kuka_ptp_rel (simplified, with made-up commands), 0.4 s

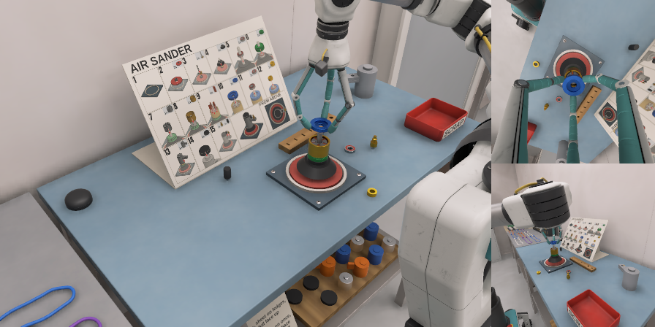R joints 104 52 -80 111 -79 104 -119, 445 -174 154, 0 0 -100, 100 1 0, 43, tips 0 -27 200, 24 14 199, -25 15 200. Torso joints 282. Base. Camera -90 494 705, 60 -51 -62, -65 -76 -1

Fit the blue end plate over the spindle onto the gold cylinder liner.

PTP_REL {A1 -2.18, A2 0.67, A3 -0.74, A4 1.27, A5 -2.03, A6 -1.87, A7 0.07}
GRIP(28.7)
